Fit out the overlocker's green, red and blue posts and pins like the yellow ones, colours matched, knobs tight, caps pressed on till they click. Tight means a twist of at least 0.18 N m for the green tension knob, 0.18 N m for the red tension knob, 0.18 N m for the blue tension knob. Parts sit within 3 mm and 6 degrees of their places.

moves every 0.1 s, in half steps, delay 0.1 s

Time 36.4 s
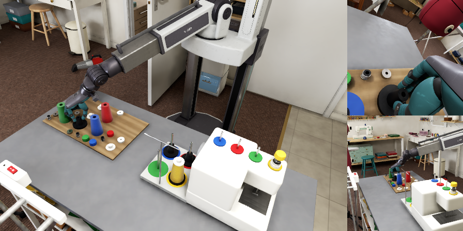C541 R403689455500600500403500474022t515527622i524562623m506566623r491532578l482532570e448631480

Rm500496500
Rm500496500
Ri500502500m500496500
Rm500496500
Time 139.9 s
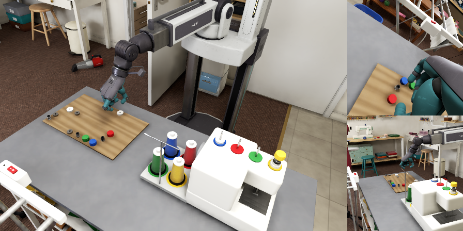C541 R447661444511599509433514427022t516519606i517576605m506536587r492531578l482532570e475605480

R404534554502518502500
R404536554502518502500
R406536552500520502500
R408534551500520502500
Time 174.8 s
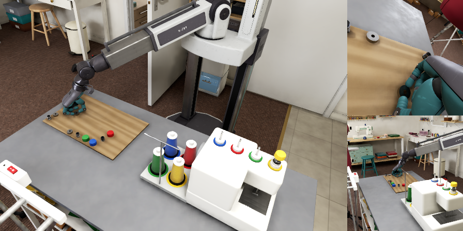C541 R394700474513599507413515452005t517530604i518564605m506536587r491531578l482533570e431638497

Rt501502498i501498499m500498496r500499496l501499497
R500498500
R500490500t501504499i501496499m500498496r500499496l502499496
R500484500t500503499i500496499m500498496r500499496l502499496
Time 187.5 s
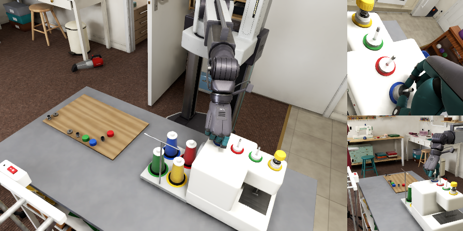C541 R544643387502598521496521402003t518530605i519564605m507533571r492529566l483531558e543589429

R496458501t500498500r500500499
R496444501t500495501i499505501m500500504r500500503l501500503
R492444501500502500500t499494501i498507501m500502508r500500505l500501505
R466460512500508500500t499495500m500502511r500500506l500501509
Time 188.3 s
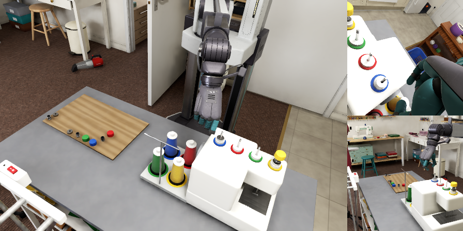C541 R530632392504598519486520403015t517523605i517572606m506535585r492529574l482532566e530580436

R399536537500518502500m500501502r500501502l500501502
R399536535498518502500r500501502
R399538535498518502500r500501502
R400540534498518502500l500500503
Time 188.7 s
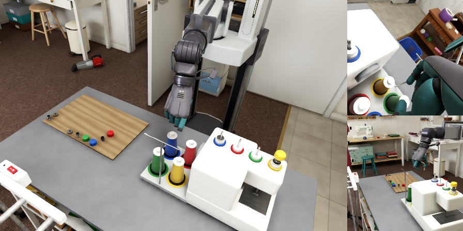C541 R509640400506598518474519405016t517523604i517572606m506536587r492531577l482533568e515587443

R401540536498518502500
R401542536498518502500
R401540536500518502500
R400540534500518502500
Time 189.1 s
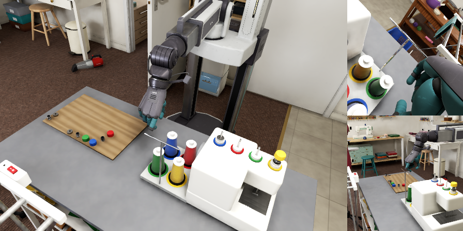C541 R488648407507598516461518410016t517523604i517572606m506536587r491531578l482533570e501595449

R400540534498518502500
R401542536498518502500
R401540536498518502500
R402540534498518502500
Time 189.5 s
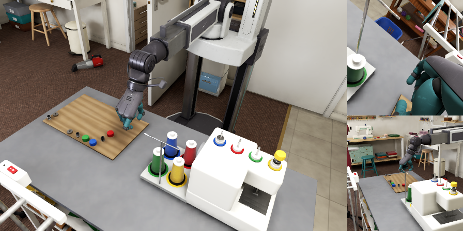C541 R468657415509599514450517415016t517523604i517572606m506536587r491531578l482533570e485602455

R400540534498518502500
R403542536500518502500
R403542536500518502500
R404540534498518502500
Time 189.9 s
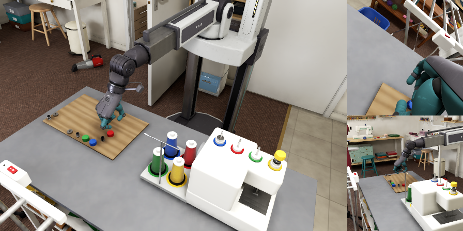C541 R447666422510599512439516423016t517523604i517572606m506536587r491531578l482533570e470610459

R406540533498518502500
R410540532498516502500
R414542530498516502500
R418544529500516502500
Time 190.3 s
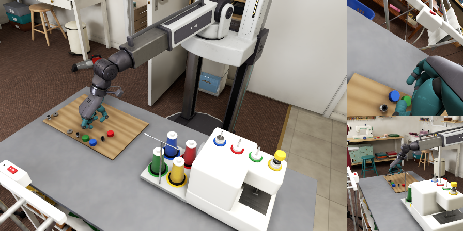C541 R430673428511599510431515430016t517523604i517572606m506536587r491531578l482533570e459615463

R419544527500514502500
R425546526
R433546524
R451544519
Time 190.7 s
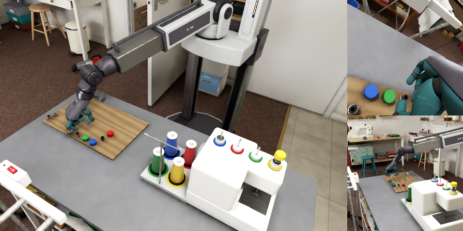C541 R412684435511599509424514436016t517523604i517572606m506536587r491531578l482533570e442626467

R468540512
R484524503
hold
R500500500
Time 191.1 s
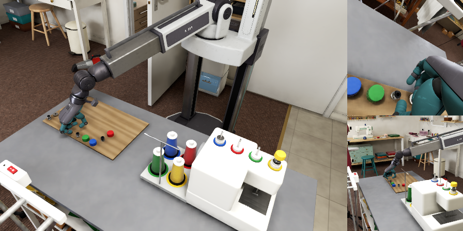C541 R406691437511599509424514436016t517523604i517572606m506536587r491531578l482533570e438631468

hold
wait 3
R502500500
hold
hold
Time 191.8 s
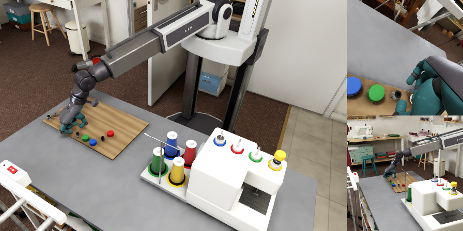C541 R406691437511599509424514436016t517523604i517572606m506536587r491531578l482533570e438631468

hold
R500512498
R500522498
R498524498
R498522498
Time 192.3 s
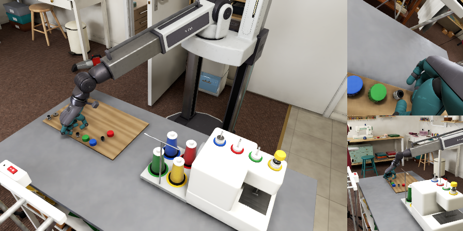C541 R406694437511599509424514436016t517523604i517572606m506536587r491531578l482533570e438634467

R500522500
R500520500
R500512500
hold
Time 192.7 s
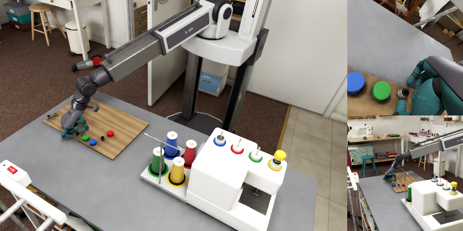C541 R406698437511599509424514436016t517523604i517572606m506536587r491531578l482533570e438637467

hold
Rt500502500i500498500
Rt500505499i500494499
Ri501494499
Rt500504500i501495499
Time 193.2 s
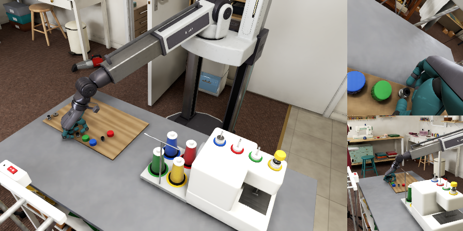C541 R406698437511599509424514436010t517527604i518568605m506536587r491531578l482533570e438637467

Ri501495499
Rt500502500i500495499
Rt500502500i500495500
Rt500503500i500496500
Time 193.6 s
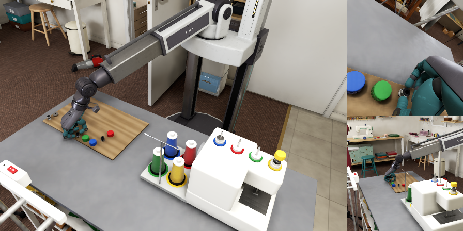C541 R406698437511599509424514436004t517530604i518562604m506536587r491531578l482533570e438637467

Rt500503500i501496499
Rt500504500i501495499
Rt500500499i500498499r500500499
Rt501502498i501497498m500499496r500499496l501499497
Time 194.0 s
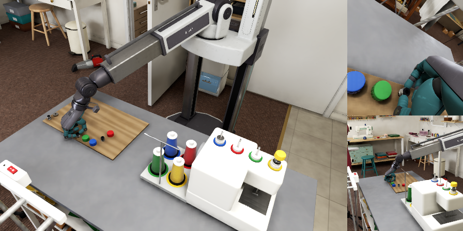C541 R406698437511599509424514436001t517532605i519559605m506536587r491531578l482533570e438637467

Ri500498498m500498496
R498496500t501504499i501496498m500498496r500499496l502499496
R498488500t500503499m500498496r500499496l501499496
R500482498m500498496r500499496
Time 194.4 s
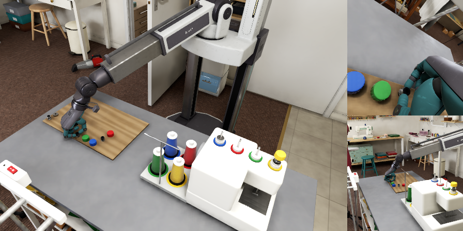C541 R406697437510599509424514436000t518533604i519560604m506534582r492530574l483531566e438636467

R500480500m500499496r500499496l501500497
R500478500
R500478500m500500497r500500497l501500498
R500484498
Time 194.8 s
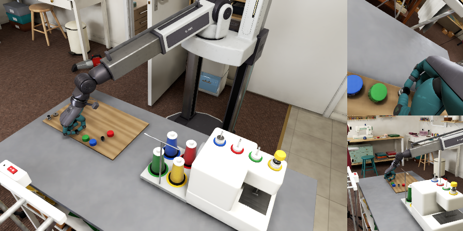C541 R406693437511599509424514436000t518534604i519560605m506533578r492529571l483531562e438632468

hold
Rt499501499m500500499r500500497
hold
R502498500m500500499
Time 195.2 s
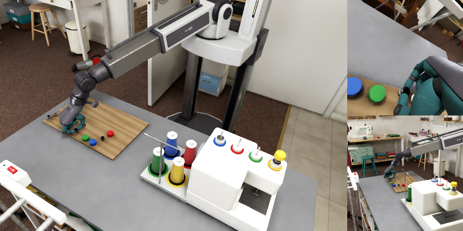C541 R406692437511599509424514436000t518534604i519560605m506533576r492529569l483531561e438632467

R515478495500496500500t500502499i501494497m500500498r500500497l501500500
R532458488498492500500l501500499
R557446479498488500500m500500498
R578444472500484500500t500502498r500500497
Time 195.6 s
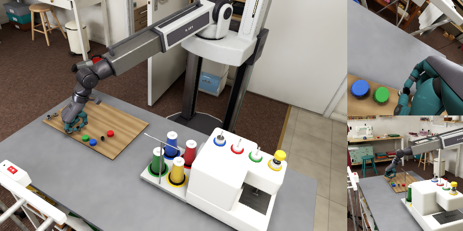C541 R413684434510599509428513432000t518534604i519560605m506533574r492529567l483531560e444625467

R590446468500482500500
R593450465498482498500
R595452465498482498500
R595454465498482498500
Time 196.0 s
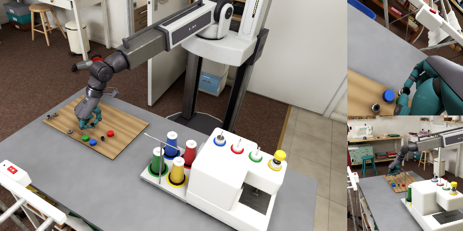C541 R433673427508599509437512423000t518534604i519560605m506533574r492529567l483531559e460616464

R595454465498482498500
R595456465500482498500
R597458464500482500500
R597458464498482500500
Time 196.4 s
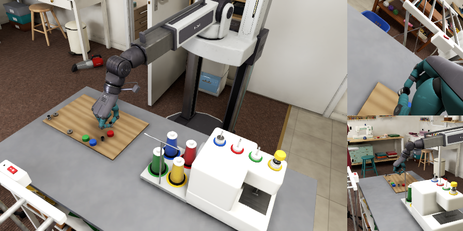C541 R451665421507599510446512416000t518534604i519560605m506533574r492529567l483531559e472609461

R597460464498482498500
R597458464498482498500
R595458465498482498500
R595458465498482498500
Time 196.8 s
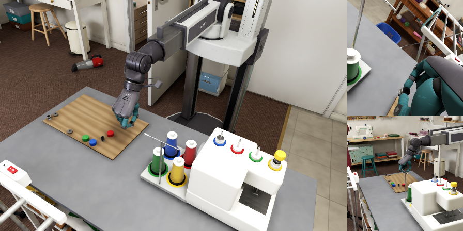C541 R472656413505599509458510410000t518534604i519560605m506533574r492529567l483531559e488602457

R597458464500482498500
R597458464500482498500
R595458463498482498500
R595458465498482498500
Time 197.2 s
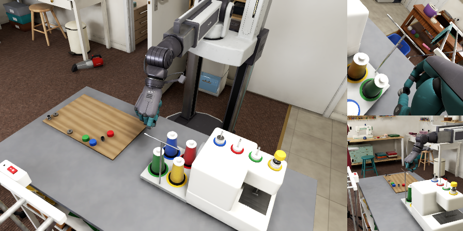C541 R495646405504600509472510405000t518534604i519560605m506533574r492529567l483531559e507593451

R593458465498482498500
R593460465498482498500
R591462465498484500500
R590466468498484500500
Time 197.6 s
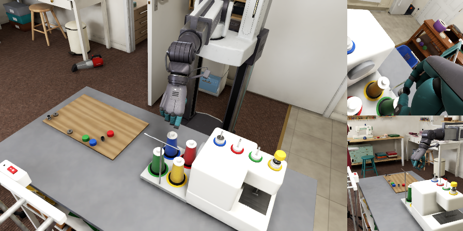C541 R515637397502600508484508402000t518534604i519560605m506533574r492529567l483531559e522586445

R588468468500484498500
R586470468500484498500
R582474469498490498500
R578482472498494498500
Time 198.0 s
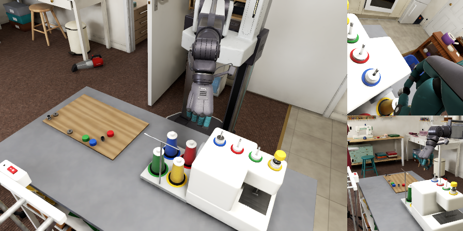C541 R534631390501600508494508400000t518534604i519560605m506533574r492529567l483531559e535581439

R563498476
R544512484
R521512492
hold
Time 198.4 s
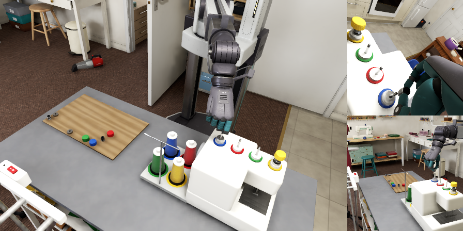C541 R544632387501600507495507400000t518534604i519560605m506533574r492529567l483531559e543582436

hold
hold
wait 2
R496500499
hold
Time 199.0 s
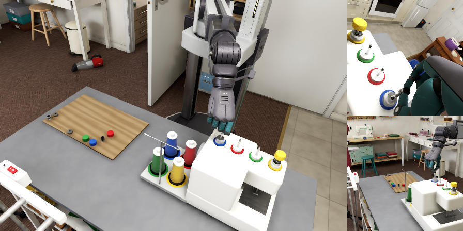C541 R544632387501600507495507400000t518534604i519560605m506533574r492529567l483531559e543582436

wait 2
R498502502
R499504504
R498508502
R498510500
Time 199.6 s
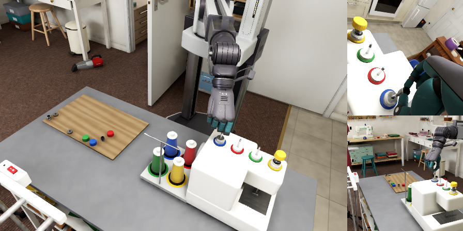C541 R544633387502600507495507400000t518534604i519560605m506533574r492529567l483531559e543583436

R498512500
R498512500
R496508501
hold
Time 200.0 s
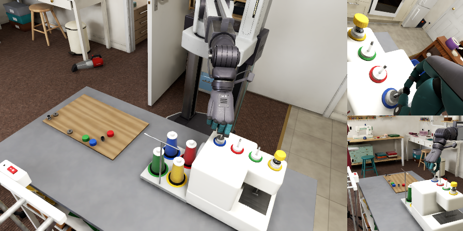C541 R544635387502600507495507400000t518534604i519560605m506533574r492529567l483531559e543585436

hold
R498500500
R498502500
R498508500
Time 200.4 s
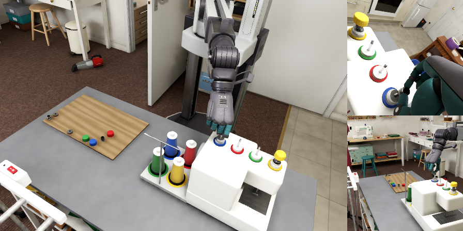C541 R544635387502600507495507400000t518534604i519560605m506533574r492529567l483531559e543585436

R498514500
R498518498
R498516498
R498514500
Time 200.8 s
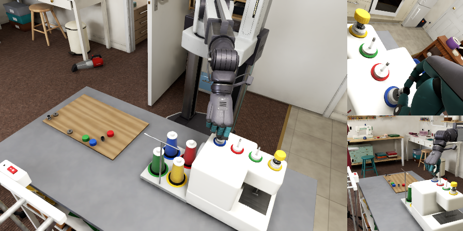C541 R544639387502600507495507400000t518534604i519560605m506533574r492529567l483531559e543588436

R496512501
hold
hold
hold
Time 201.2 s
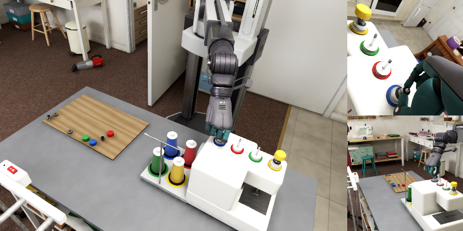C541 R544640387501600507495507400000t518534604i519560605m506533574r492529567l483531559e543589436

Rt500501499i500496497m500500499
Ri500499499r500500499
Rt500499500i500501500m500500501r500500499l500500499
R498498500m500500501r499500500l499500500
R498478500t500499500r499500500l500500501
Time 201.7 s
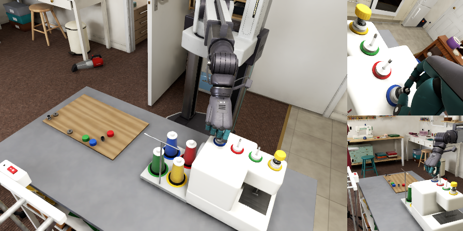C541 R544640387501600507495507400000t518534604i519561605m506533573r493529567l483531559e543589436

R494458499t500499500i500501500r500500501l501500501
R480452500502506500500t500496501i500503500r501500500l501500500
R462458503502514498500t499492500i499508501m500501504r500500503l500500502
R435478512502524498500t499491500i499510500m500502508r499500504l500500503
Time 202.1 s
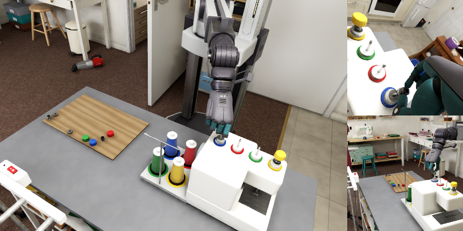C541 R542632387502600508492508401003t518530604i519563605m506533574r493529567l483531559e541581436

R410496520500532500500t499493500i498508500m500502508r499500505l500501508
R399512528502536500500t499497500m500502507l500501507
R400522532502536498500m500501505r500501503l500501504
R402530534502538498500m500501503r500501503l500501502
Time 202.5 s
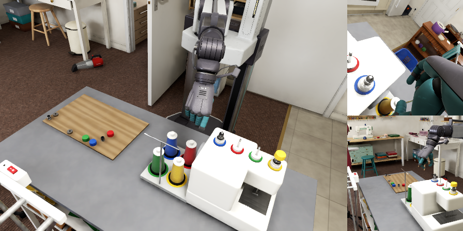C541 R524632392505600507470509405017t517522604i517573605m507536583r492529574l482531566e529582441

R402532534502538500500m500501502l500501502
R403534536502538500500m500500502r500501502l500501502
R403536538502536500500r500501502l500501502
R405536537502536500500m500500501l500501502
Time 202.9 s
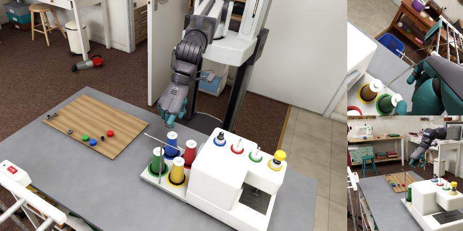C541 R504639399509599507445510417017t517522604i517573605m507536586r492530577l482532568e517588446

R407538535502536500500l500500502
R407540537502538500500
R405540537502538500500
R405540537502538500500l500500501
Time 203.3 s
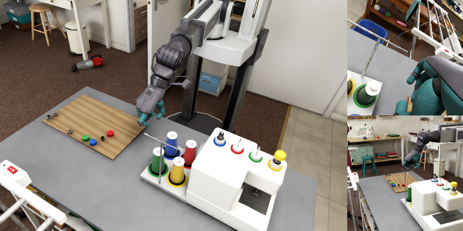C541 R487646406511599505427512432017t517522604i517573605m507536587r492531578l482532570e509593448

R407538537502538502500
R407540537502536500500
R407540537502536500500
R405540537502538500500
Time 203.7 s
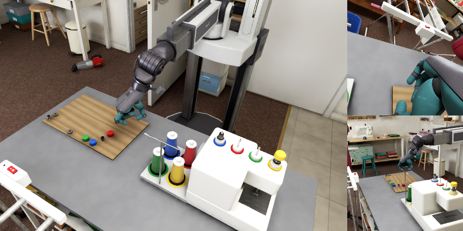C541 R468654414513599503412513455017t517522604i517573605m507536587r492531578l482532570e496599450

R407538537502538500500
R407538537502536500500
R409540537502536500500
R409540537502538500500
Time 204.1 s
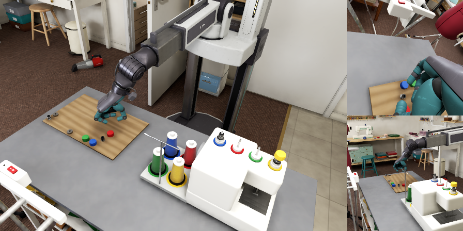C541 R446664423515599500402515483017t517522604i517573605m507536587r492531578l482532570e477608452

R409540537502538500500
R409540537502536500500
R409540537502536500500
R411540536502536500500
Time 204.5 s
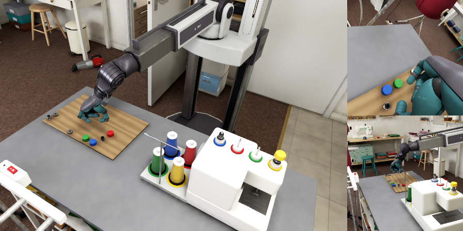C541 R427672431515599497402516510017t517522604i517573605m507536587r492531578l482532570e461615452

R417542535502534500500
R421542533502532500500
R422542530502528500500
R428546529502516500500
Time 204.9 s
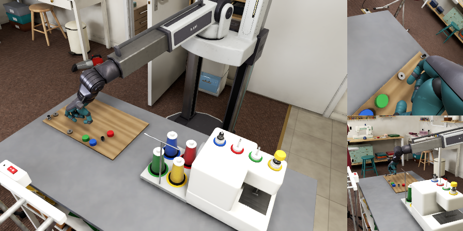C541 R410681438515599494408516534017t517522604i517573605m507536587r492531578l482532570e444623452

R436546526500506500500
R451544519
R468540512500500502500
R485524507
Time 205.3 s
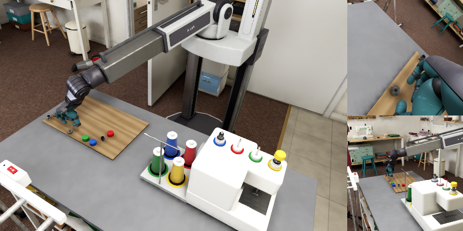C541 R397691443515599493409517539017t517522604i517573605m507536587r492531578l482532570e434631454

hold
R500500500
hold
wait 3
R502500500
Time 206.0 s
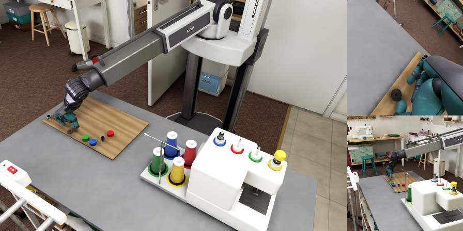C541 R396692443514599494409516539017t517522604i517573605m507536587r492531578l482532570e434632455

hold
hold
hold
R498512498
R497522496
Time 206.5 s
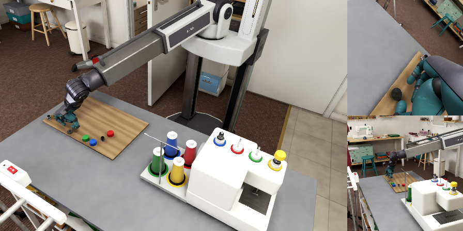C541 R397692443514599494409516539017t517522604i517573605m507536587r492531578l482532570e434632455

R497526496
R498522498
R498520500
R500520500
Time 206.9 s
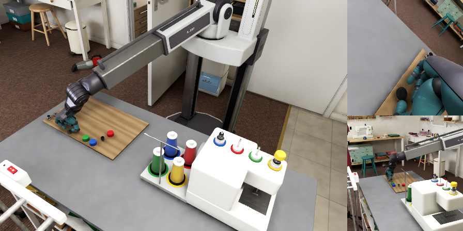C541 R396698443514599494409516539017t517522604i517573605m507536587r492531578l482532570e434637454

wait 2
R500506498
hold
Rt500502500i500500502
Rt500505500i500496501
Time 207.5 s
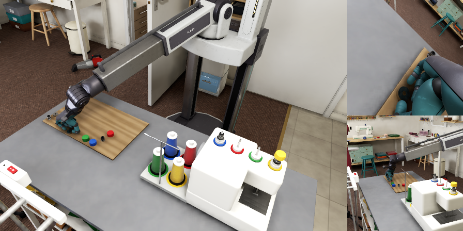C541 R396699443514599494409515539017t517522604i517572604m507536587r492531578l482532570e434638454

hold
Rt501504500i501496501
Ri501496501
R502504500t500502500i500496501
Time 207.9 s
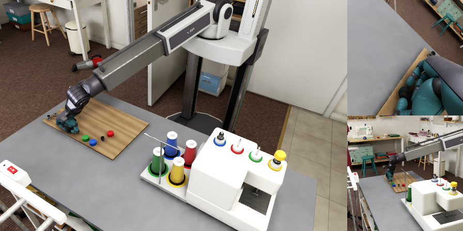C541 R396699443514599494409515539010t517527604i518568604m507536587r492531578l482532570e434639454

Rt500502500i500496500
Rt500503500i500496500
Rt500499499i500500501
Rt500501498i500498499m500500499r500500499l501500499
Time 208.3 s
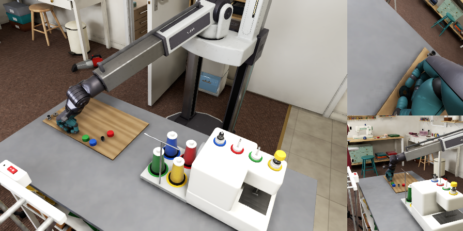C541 R396700443514599494409515539006t517529604i518564605m507536587r492531578l482532570e434639454

Rt500503498i500497498m500498496r500499496l501499496
R500498500i501496499m500498496
R500490500t500503499m500498496r500499496l501499496
R500484500i501496499m500498496r500499496l501499496
